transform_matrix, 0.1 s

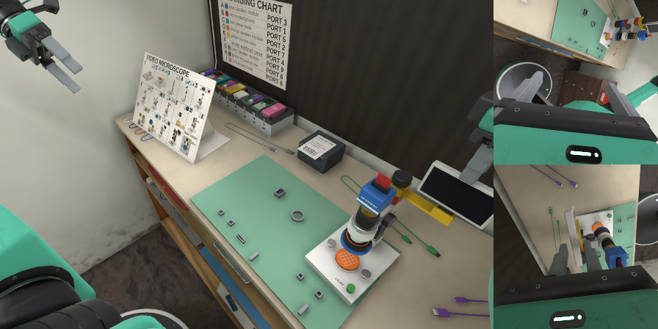R 564 -613 356, 3 -1 -100, -92 38 -3, 28. L 405 145 406, 13 -64 -76, -17 -77 62, 110. Camera 132 -470 651, 62 40 -68, 52 -85 -3
right matrix: -0.381 -0.924 0.033 0.564 -0.925 0.381 -0.010 -0.613 -0.003 -0.034 -0.999 0.356; gripper: 0.028
left matrix: 0.976 -0.173 0.129 0.405 -0.051 -0.766 -0.641 0.145 0.209 0.619 -0.757 0.406; gripper: 0.110

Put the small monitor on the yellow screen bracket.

right matrix: -0.380 -0.924 0.032 0.546 -0.925 0.380 -0.011 -0.608 -0.002 -0.034 -0.999 0.387
left matrix: 0.976 -0.173 0.129 0.405 -0.051 -0.765 -0.642 0.144 0.210 0.620 -0.756 0.406
